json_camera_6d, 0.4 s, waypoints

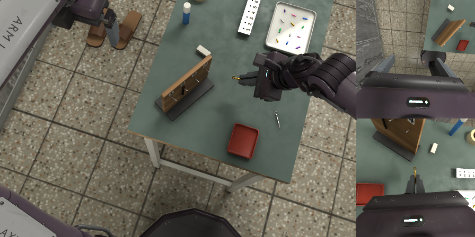R 175 -102 919, -50 -2 87, 21 -97 10, 4. L -174 -165 641, -2 27 96, 95 31 -7, 110. Camera 925, 2 -27 -96
{"right": {"position": [0.175, -0.102, 0.919], "rotation": [-0.840, -0.235, -0.489, 0.214, -0.972, 0.101], "gripper": 0.004}, "left": {"position": [-0.174, -0.165, 0.641], "rotation": [0.314, -0.911, 0.265, 0.949, 0.307, -0.070], "gripper": 0.110}}

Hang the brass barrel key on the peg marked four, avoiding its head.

{"right": {"position": [0.139, -0.093, 0.903], "rotation": [-0.478, -0.362, -0.800, 0.450, -0.883, 0.130], "gripper": 0.004}, "left": {"position": [-0.175, -0.165, 0.642], "rotation": [0.314, -0.912, 0.264, 0.949, 0.307, -0.070], "gripper": 0.110}}
